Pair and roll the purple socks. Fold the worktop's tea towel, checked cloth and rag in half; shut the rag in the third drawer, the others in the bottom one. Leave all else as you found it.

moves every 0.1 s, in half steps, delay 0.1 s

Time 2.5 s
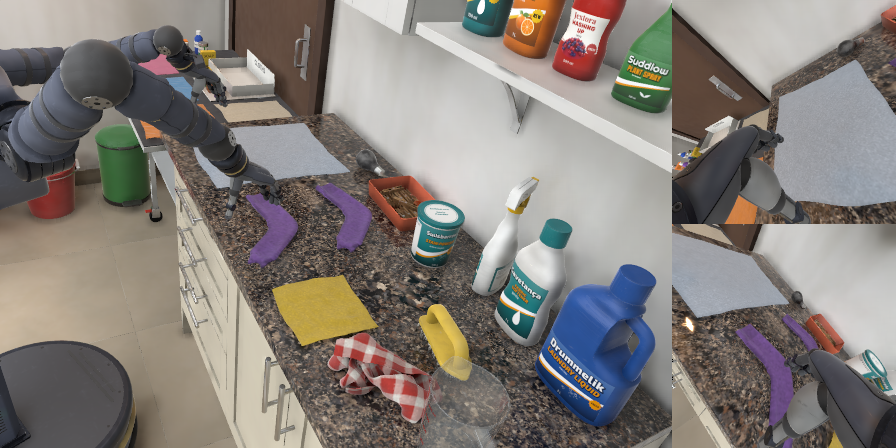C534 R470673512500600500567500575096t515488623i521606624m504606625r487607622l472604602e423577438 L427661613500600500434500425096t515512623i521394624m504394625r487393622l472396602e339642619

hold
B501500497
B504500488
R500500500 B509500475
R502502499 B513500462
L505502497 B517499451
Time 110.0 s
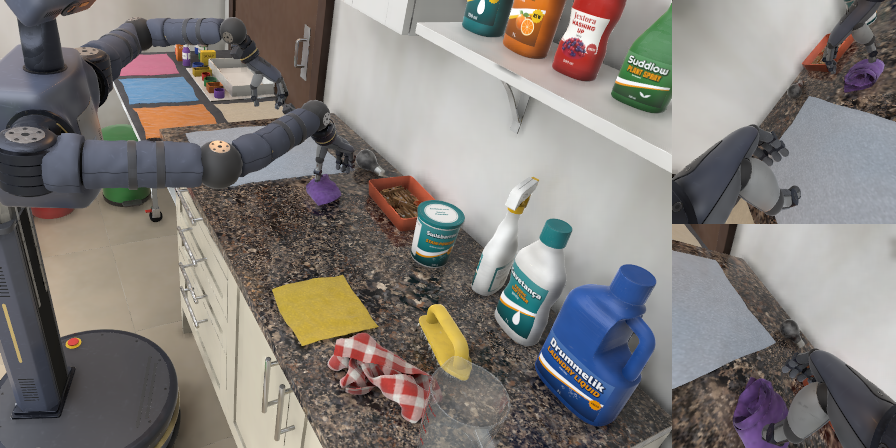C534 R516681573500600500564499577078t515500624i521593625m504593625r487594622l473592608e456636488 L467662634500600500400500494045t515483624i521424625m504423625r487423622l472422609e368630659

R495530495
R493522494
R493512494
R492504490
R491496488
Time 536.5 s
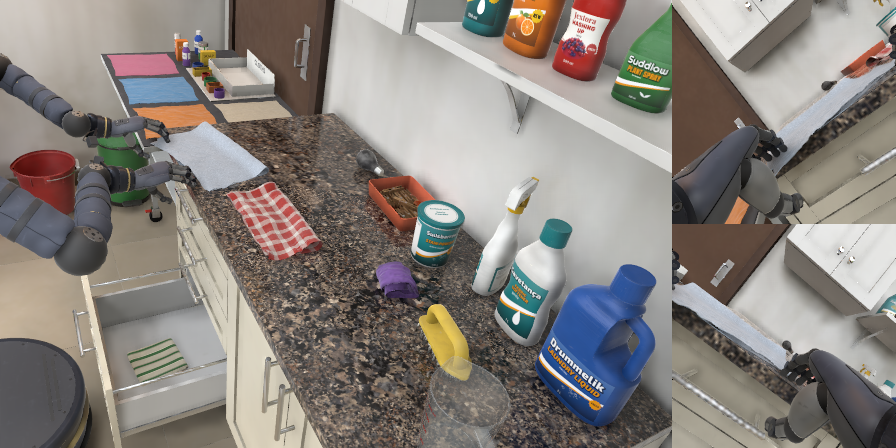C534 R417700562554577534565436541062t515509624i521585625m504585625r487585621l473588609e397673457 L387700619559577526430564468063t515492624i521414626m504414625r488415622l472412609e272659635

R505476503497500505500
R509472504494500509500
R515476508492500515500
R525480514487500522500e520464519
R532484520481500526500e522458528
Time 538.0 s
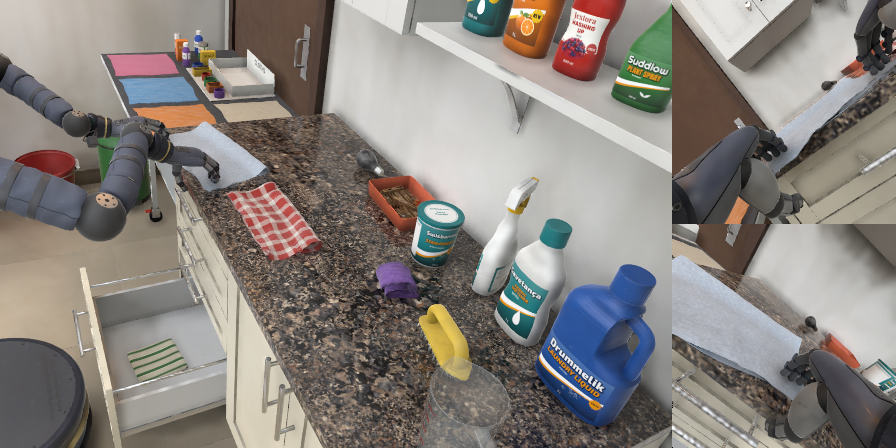C534 R429696569522597514582474552062t515508624i521585625m504585625r487585621l473588609e403660468 L387700619559577526430564468063t515492624i521414626m504415625r488415622l472412609e272659635

hold
hold
hold
R491504494503500495500
R484506490509500488500
R480508487510500484500
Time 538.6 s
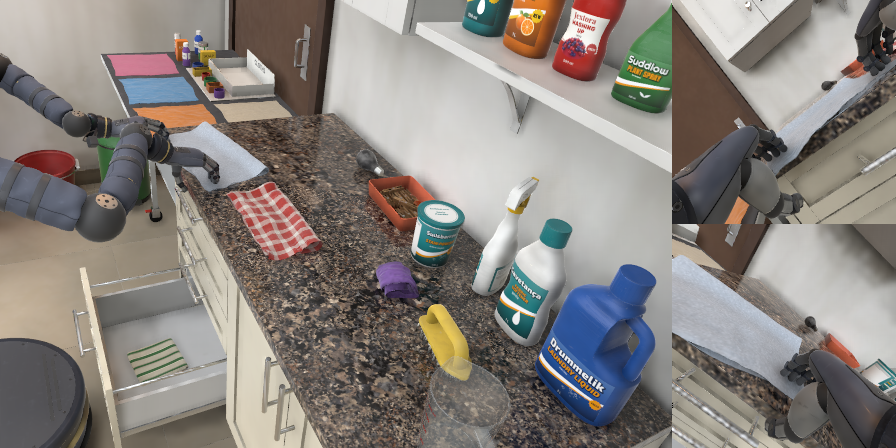C534 R427696568525596516581470551062t515509624i521585625m504586625r487585621l473588609e403662466 L387700619559577526430564468063t515492624i521414626m504415625r488415622l472412609e272659635

R480508487510500484500
R480510487510500484500
R480508487510500484500
R480508487510500484500
R480510487512500484500
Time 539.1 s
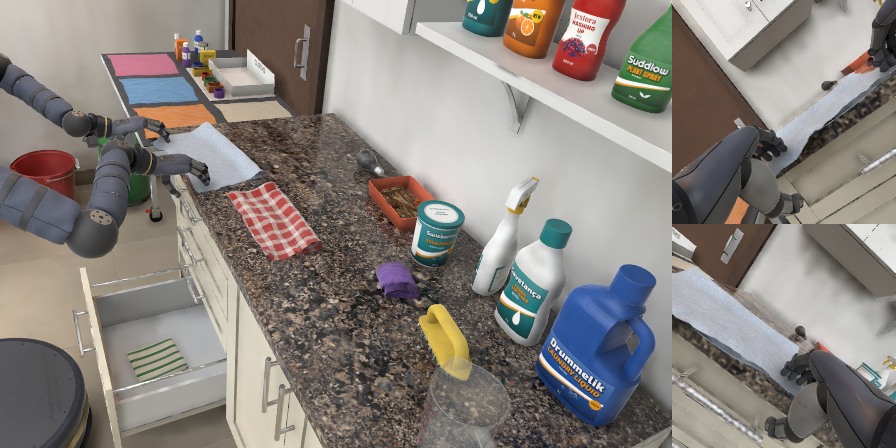C534 R423698565539589525575454547062t515509624i521585625m504586625r487585621l473588609e400668461 L387700619559577526430564468063t515492624i521414626m504415625r488415622l472412609e272659635

R482508488512500484500
R480508489510500484500e491514486
R482510490510500484500
R484508490510500484500
R490506491
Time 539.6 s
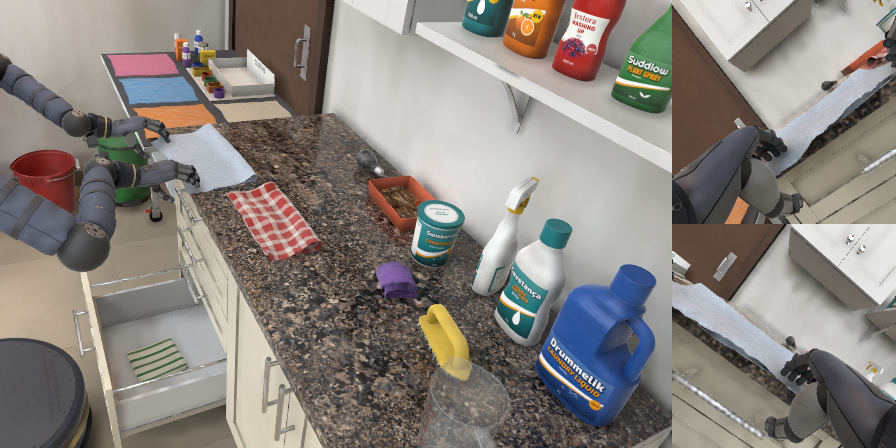C534 R418700562552579533567438542062t515509624i521586625m504586625r487585621l473588609e397673457 L387700619559577526430564468063t515492624i521414626m504415625r488415622l472412609e272659635

hold
R500500500500500500500
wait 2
Ri499499500
R502500500500500498500t500506500i500494500m500495500r500495500l500495500 L500500500503500497500t500495500i500504500m500505500r500505500l500505500
R503502503504500493500 L503500503504500493500
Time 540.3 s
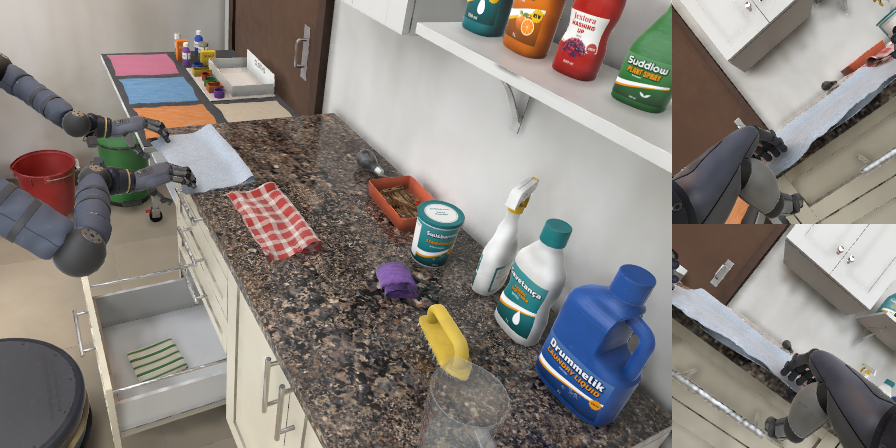C534 R417700562554577534565436541062t515509624i521585625m504586625r487585621l473588609e396673456 L387700619559576526430565469062t515492624i521414626m504415625r488415622l472412609e272659635

R505502503507500489500m500495500r500495500l500495500 L505502503505498489500i500504500m500505500
R505502503507500489500t500504500i500495500m500495500r500495500l500495500 L506502501505500487500t500496500i500504500m500505500r500505500l500504500
R505502503507500489500t500504500i500495500m500495500r500495500l500495500 L504502501505500487500t500496500i500504500m500505500r500505500l500505500
R505502503509500488500t500504500i500495500m500495500r500495500l500495500 L503502503505500487500t500496500i500505500m500505500r500505500
R503502503509500488500t500504500i500495500m500495500r500495500l500495500 L505500503507500487500t500496500i500505500m500505500r500506499l500504500
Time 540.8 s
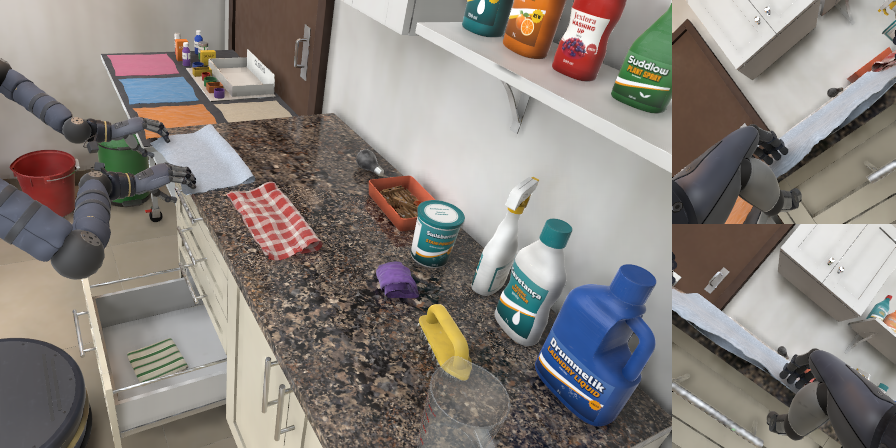C534 R419700563562569539558427537047t515516624i521578625m504578625r487577621l473579609e395676456 L389700619567568530438573472049t515485624i521421626m504422625r488423622l472421609e271663633

R503500503507500489500t500503500i500495500m500495500r500495500l500495500 L505500503507500489500t500496500i500506500m500505500r500506499l500505500
R505500503504500491500t500503500i500495500m500495500r500495500l500495500 L506500501504500491500t500496500i500506500m500505500r500506500l500505500
R505498503t500503500i500495500m500495500r500495500l500495500 L504498501t500496500i500506500m500505500r500505500l500505500
R503496503t500503500i500495500m500495500r500496500l500495500 L503496503500500498500t500496500i500507500m500505500r500504500l500505500
R504496501t500504500i500495500m500495500r500496500l500495500 L505496503t500496500i500507500m500505500r500505500l500505500
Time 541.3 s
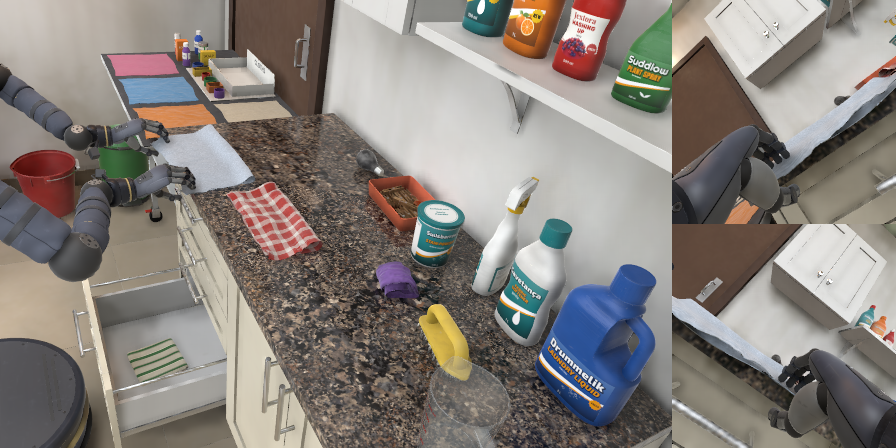C534 R420699563567562542552421533036t515521624i521572625m504572625r488570621l472571609e394677457 L390699620572561533444579475036t515479624i521429626m504429625r488431622l472428609e272665632

R505496503i500495500m500495500r500496500l500495500 L506496501t500495500i500507500m500505500r500505500l500505500
R505496503t500504500i500495500m500495500r500496500l500495500 L504496501t500495500i500507499m500505500r500505500l500505500
R503496503t500504500i500494500m500495500r500496500l500495500e505492503 L504496501t500495500i500508499m500505500r500505500l500505500
R504496501t500504500i500494500m500495500r500496500l500495500 L503496503t500495500i500508499m500505500r500505500l500506500
R504496501t500504500i500494500m500495500r500496500l500495500 L503496503t500495500m500505500r500505500l501506500
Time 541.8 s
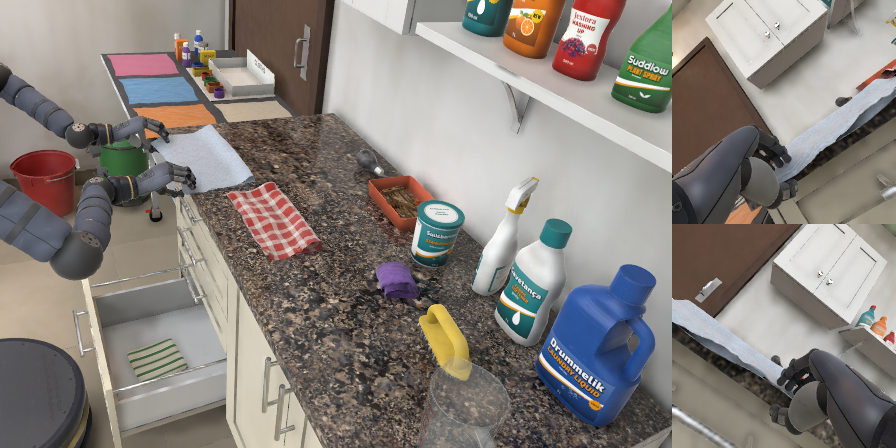C534 R421698564567562542552421533026t515525624i521566626m504566625r488564621l472564609e395676457 L391697621572561533444579475023t515474625i521436626m504435625r488438622l472435609e272665632

R505496503t500504500i500494500m500495500r500496500l500495500 L503496503t500495500i500507500m500505500r500505500l501506500
R505494503t500504500i500493499m500494499r500496500l500495500 L504496501t500495500i500507500m500505500r500505500l500506500
R503492503t500504500i500493499m500494499r500495500l500495500 L504494501t500495500i500507500m500506500r500505500l500505500
R502490500t500504500i500493499m500495500r500495500l500495500 L504492501t500495500i500508499m500506500r500505500l500505500
R502488500t499504500m500496500r500495500l500495500 L504490501t500494499i500509498m500506499r500505500l500506500
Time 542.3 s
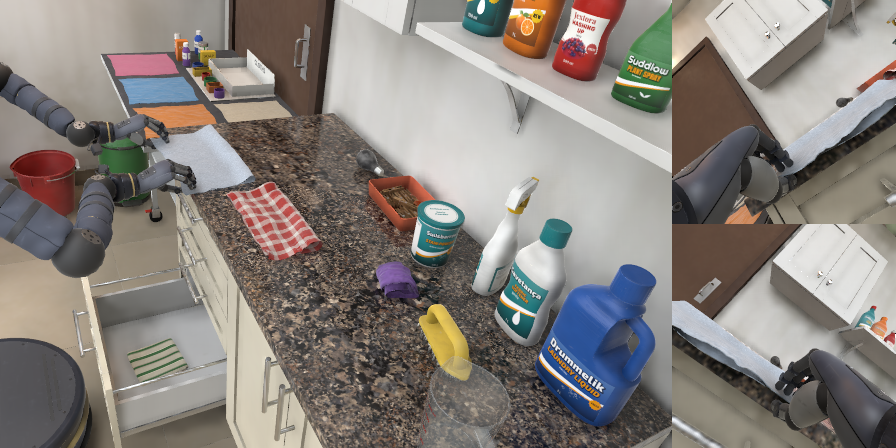C534 R422696565567562542552422533012t516531624i521558625m504558625r488558621l472557609e395675458 L392696621572561533444579475009t515467625i521443627m504443626r488445622l472444609e272665632

R502490500t499504500i500495500m500496500r500495500l500495500 L504490501t500494500i500508498m500507499r500505500l500506500
R500492500t500505500i500496500m500495500r500495500l501495500 L502490500t500494499m500506499r500505500
R498492500t500505500i500496500m500495500r500495500 L498492500t500497499m500506499
R498494500t500506500i500495499m500495500r500495500 L498494500t500491497i499507498m500504498
R498494500t500507500i500494499m500494500 L498494500t502477492i498513495m501507496
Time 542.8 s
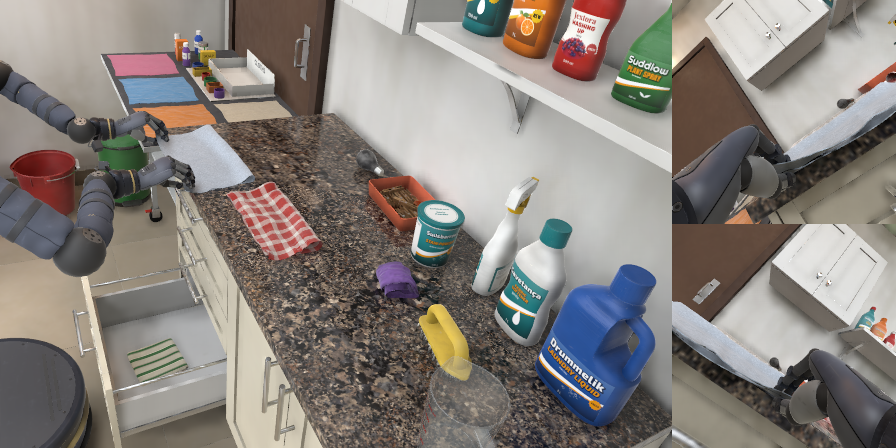C534 R422694565566562542552422533002t515535625i522552626m503553626r487550622l473549609e396674457 L392693621572561532444579475001t515465625i522449626m504449626r488453622l472451609e272664633

R498494500t500508498m501497499 L498494500t504465484i497519491m501509494
R498494500t502523492i498487495m501492496 L498494500t505462481i497522490m501511494
R499494498t504536483i497480491m502487493 L498494500
R500494498t505541479i496478489m501485492 L498494500
hold
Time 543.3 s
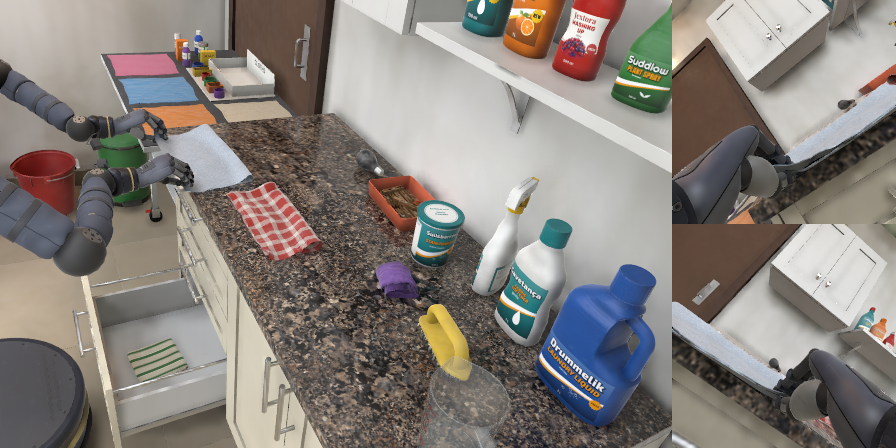C534 R421692564566562542552422533000t515536626i521550626m506553627r487547622l473549609e396674457 L392692621572561532444579475000t515462625i522449626m502450625r488453622l472451609e272663633

hold
hold
hold
R496484499500500502500 L497486497499500504500
R495468497497500505500e513482499 L495470495497500505500
R495460495496500507500e515478497 L493462494497500505500
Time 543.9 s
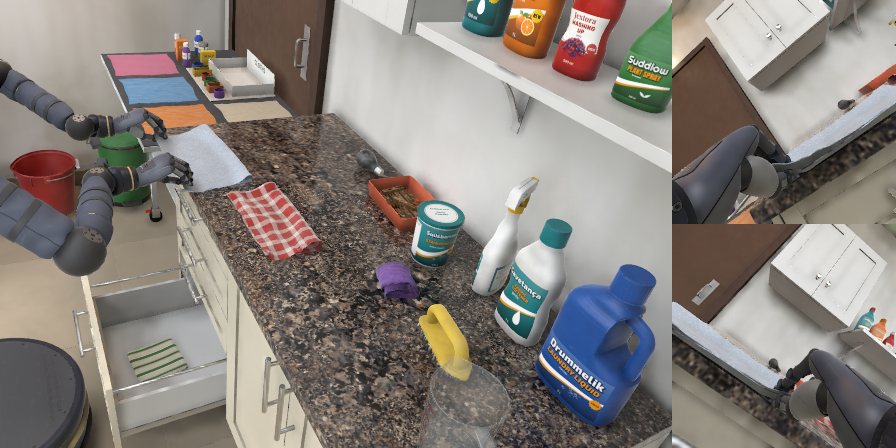C534 R421690564566563542553422534000t516536626i522550626m509552627r487547622l473549609e397672457 L391690621571563532443578474000t515462625i522449626m502451625r488453622l472451609e272661634

R495462495496500507500e513480499 L493462494496500507500
R493464494496500507500e511482498 L493464494498500510500
R493462494494500507500e512480501 L492464492498500510500
R492464492494500507500 L490464491496500507500
R490464491494500507500 L489464493496500507500
